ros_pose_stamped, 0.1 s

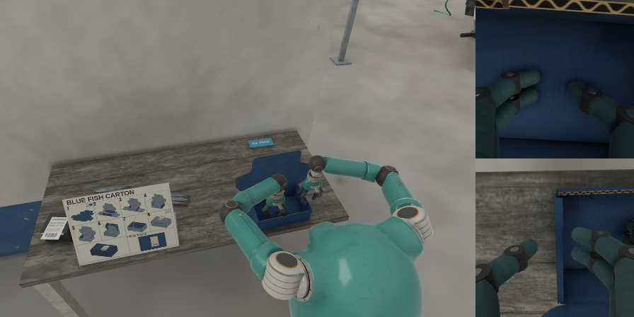R 442 -150 106, 0 -2 -100, 10 99 -2, 36, tips 0 -27 145, 12 26 147, -12 26 146. L 477 9 18, 2 -1 -100, 11 99 -1, 30, tips 0 22 144, 12 -23 145, -12 -26 146. Base. Camera -284 518 1236, 67 -28 -69, -37 -93 2
right_pose: {position: {x: 0.4417, y: -0.1501, z: 0.1056}, orientation: {x: 0.050, y: 0.999, z: -0.011, w: 0.001}}
right_gripper: {position: 0.0355}
right_thumb: {thumb_x: 0.0000, thumb_y: -0.0269, thumb_z: 0.1454}
right_index: {index_x: 0.0115, index_y: 0.0258, index_z: 0.1467}
right_middle: {middle_x: -0.0115, middle_y: 0.0257, middle_z: 0.1465}
left_pose: {position: {x: 0.4771, y: 0.0086, z: 0.0183}, orientation: {x: 0.054, y: 0.999, z: -0.006, w: 0.008}}
left_gripper: {position: 0.0299}
left_thumb: {thumb_x: 0.0000, thumb_y: 0.0225, thumb_z: 0.1438}
left_index: {index_x: 0.0115, index_y: -0.0233, index_z: 0.1453}
left_middle: {middle_x: -0.0115, middle_y: -0.0257, middle_z: 0.1456}
base: {forward: 0.0000, left: 0.0000, turn_left: 0.000}

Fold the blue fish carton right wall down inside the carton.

right_pose: {position: {x: 0.4605, y: -0.1658, z: 0.1065}, orientation: {x: 0.050, y: 0.999, z: -0.005, w: -0.001}}
right_gripper: {position: 0.0358}
right_thumb: {thumb_x: 0.0000, thumb_y: -0.0267, thumb_z: 0.1450}
right_index: {index_x: 0.0115, index_y: 0.0256, index_z: 0.1468}
right_middle: {middle_x: -0.0115, middle_y: 0.0263, middle_z: 0.1465}
left_pose: {position: {x: 0.4771, y: 0.0110, z: 0.0102}, orientation: {x: 0.052, y: 0.999, z: -0.003, w: 0.007}}
left_gripper: {position: 0.0382}
left_thumb: {thumb_x: 0.0000, thumb_y: 0.0275, thumb_z: 0.1455}
left_index: {index_x: 0.0115, index_y: -0.0267, index_z: 0.1466}
left_middle: {middle_x: -0.0115, middle_y: -0.0275, middle_z: 0.1463}
